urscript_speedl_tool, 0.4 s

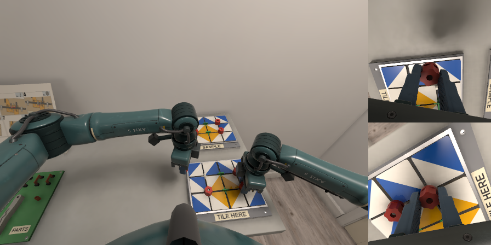R 205 526 254, -1 100 1, -17 1 -99, 26. L 0 457 287, 0 100 0, 24 0 97, 25. Base. Head 0 42. Camera 572, 0 67 74, 100 0 0

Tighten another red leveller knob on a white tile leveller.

speedl(in_tool([0.000, -0.002, 0.001, 0.00, 0.00, 0.00]), a=5) # right
rq_move(172) # right
speedl(in_tool([0.000, 0.000, 0.000, 0.00, 0.00, 0.00]), a=5) # left
rq_move(254) # left
set_base([0.000, 0.000, 0.000])
set_head([0.00, 0.00])
